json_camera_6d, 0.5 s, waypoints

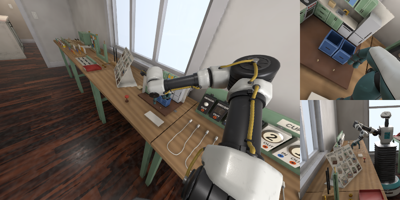R 62 0 645, -13 77 62, 72 -35 59, 74, tips 15 2 124, 23 91 126, 7 91 125, -10 40 66, -21 39 59. Base. Head -45 30. Camera 503, 13 -79 -60
{"arm": {"position": [0.062, 0.000, 0.645], "rotation": [-0.677, -0.524, 0.516, 0.724, -0.353, 0.592], "gripper": 0.074, "thumb": [0.015, 0.002, 0.124], "index": [0.023, 0.091, 0.126], "middle": [0.007, 0.091, 0.125], "ring": [-0.010, 0.040, 0.066], "little": [-0.021, 0.039, 0.059]}, "base": [0.000, 0.000, 0.000], "head": [-0.787, 0.523]}

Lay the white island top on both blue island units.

{"arm": {"position": [0.034, 0.072, 0.627], "rotation": [-0.690, -0.513, 0.512, 0.713, -0.355, 0.605], "gripper": 0.074, "thumb": [0.015, 0.002, 0.124], "index": [0.023, 0.091, 0.125], "middle": [0.007, 0.092, 0.125], "ring": [-0.010, 0.040, 0.066], "little": [-0.021, 0.039, 0.060]}, "base": [0.000, 0.000, 0.000], "head": [-0.772, 0.526]}
